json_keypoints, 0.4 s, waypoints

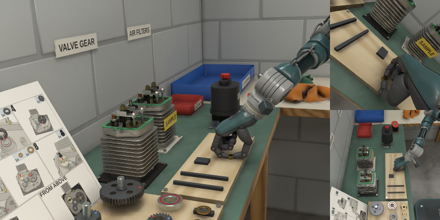R 389 -162 832, 0 0 -100, 99 15 0, 2, tips 18 34 106, 19 58 107, 7 44 69, -10 40 62, -21 39 56. Base. Camera 176 746 1240, 38 -88 -28, -92 -39 -5
{"arm": {"points": [389.1, -162.6, 951.6, 377.8, -164.0, 831.6, 399.6, -160.7, 831.6], "thumb": [17.9, 33.8, 105.8], "index": [18.9, 57.9, 107.4], "middle": [6.6, 43.9, 69.5], "ring": [-10.0, 39.9, 61.8], "little": [-21.0, 39.4, 56.1]}, "base": [0.0, 0.0, 0.000]}

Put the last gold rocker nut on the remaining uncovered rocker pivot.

{"arm": {"points": [398.3, -158.1, 968.4, 387.5, -159.4, 848.5, 407.7, -156.4, 848.4], "thumb": [18.3, 36.6, 104.5], "index": [19.4, 54.5, 106.5], "middle": [6.6, 43.9, 65.5], "ring": [-10.0, 39.9, 58.9], "little": [-21.2, 40.4, 53.2]}, "base": [0.0, 0.1, 0.000]}
